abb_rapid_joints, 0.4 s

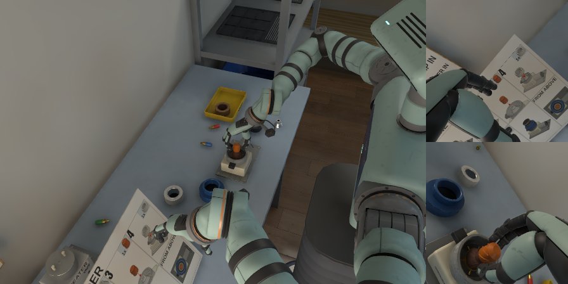R joints 60 61 -74 124 57 -73 90, 432 -145 99, -2 0 -100, 95 31 -1, 31, tips 13 17 104, 20 61 105, 5 60 105. L joints -7 110 22 132 102 -70 74, 382 325 309, 0 0 -100, -100 0 0, 81, tips 13 10 103, 18 -89 104, 3 -90 105. Torso joints 314. Base. Camera 168 637 990, 28 -63 -73, -93 -37 -4
T_ROB_R: MoveAbsJ [60.0,61.3,-74.0,123.7,56.7,-73.5,89.9], vmax, fine, tool0;
T_ROB_R: g_MoveTo 30.9;
T_ROB_R: Set_thumb [13.0,17.4,104.2];
T_ROB_R: Set_index [19.8,61.4,105.1];
T_ROB_R: Set_middle [5.3,60.4,105.3];
T_ROB_L: MoveAbsJ [-6.7,110.5,21.5,132.3,102.2,-70.1,73.7], vmax, fine, tool0;
T_ROB_L: g_MoveTo 80.6;
T_ROB_L: Set_thumb [12.7,10.3,103.3];
T_ROB_L: Set_index [17.8,-89.0,104.3];
T_ROB_L: Set_middle [3.5,-89.5,105.3];
Set_torso [314.5];
Set_base [0.0,0.0,0.0];

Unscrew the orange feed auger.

T_ROB_R: MoveAbsJ [61.6,47.7,-73.3,120.9,74.4,-121.3,149.8], vmax, fine, tool0;
T_ROB_R: g_MoveTo 17.5;
T_ROB_R: Set_thumb [13.0,23.6,104.2];
T_ROB_R: Set_index [19.8,54.4,105.1];
T_ROB_R: Set_middle [5.3,52.0,105.3];
T_ROB_L: MoveAbsJ [-6.7,110.5,21.6,132.4,102.2,-70.2,73.9], vmax, fine, tool0;
Set_base [0.1,0.2,0.0];
